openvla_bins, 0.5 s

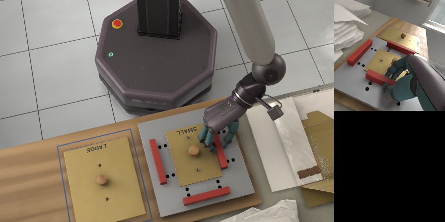R 135 87 1096, 4 71 70, -96 23 -18, 11, tips 16 38 123, 22 65 124, 4 64 123, -10 40 66, -22 39 60. Camera 1094, 0 -39 -92

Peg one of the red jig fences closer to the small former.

128 127 124 128 128 128 41 128 114 132 129 136 130 128 136 130 128 128 128 128 128 128
